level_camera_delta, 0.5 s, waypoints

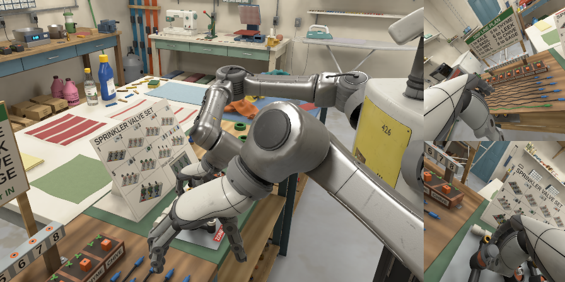R -59 626 819, 0 100 1, -86 0 52, 26, tips 15 28 134, 26 70 135, 7 71 135, -11 46 60. L -14 388 381, 0 100 0, 100 0 4, 104, tips 9 10 133, 25 -112 135, 7 -113 135, -11 -113 131. Base. Camera 1567, 0 46 89, 100 -1 0

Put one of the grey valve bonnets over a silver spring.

R501505501500500500485t498514497i499494499m500493498r500499500 L500500501500500500500 B500500500
